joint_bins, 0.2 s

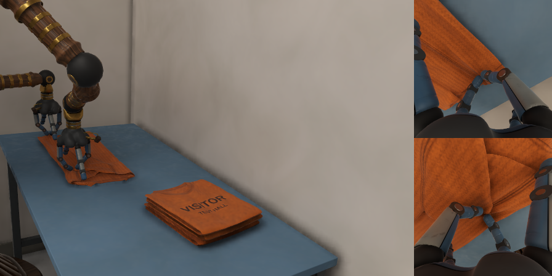R joints 56 52 -134 103 37 -66 -95, 416 -141 819, 1 3 -100, -99 17 0, 9, tips 0 -13 175, 140 0 163, 0 15 176, -143 0 160. L joints -52 -10 53 98 8 -92 -10, 489 313 839, 0 0 -100, -99 17 0, 0, tips 0 6 176, 146 0 157, 0 -13 176, -145 0 159. Torso joints 614. Base. Camera -290 -1683 1489, 66 69 -30, 74 -67 7

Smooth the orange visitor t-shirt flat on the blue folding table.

128 128 128 128 128 128 128 23 128 128 128 128 128 128 128 128 128 128 128 128 128 129 128 130 128 126 127 0 128 128 128 128 128 128 128 128 128 128 128 128 128 128 128 128
